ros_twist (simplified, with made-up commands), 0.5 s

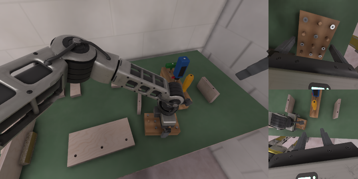R 347 -296 342, 30 17 -94, 50 -87 0, 44. L 339 -120 45, 0 0 -100, -100 -3 0, 110. Base. Head 0 50. Camera 117 0 539, 64 1 -77, 1 -100 0

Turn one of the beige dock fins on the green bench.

right_twist: {linear: {x: 0.050, y: 0.114, z: -0.100}, angular: {x: -0.03, y: 0.15, z: -0.25}}
right_gripper: {position: 0.044}
left_twist: {linear: {x: 0.030, y: 0.111, z: 0.150}, angular: {x: -0.14, y: -0.09, z: 0.46}}
left_gripper: {position: 0.110}
cmd_vel: {linear: {x: 0.000, y: 0.000}, angular: {z: 0.000}}
head: {pan: 0.00, tilt: 0.00}
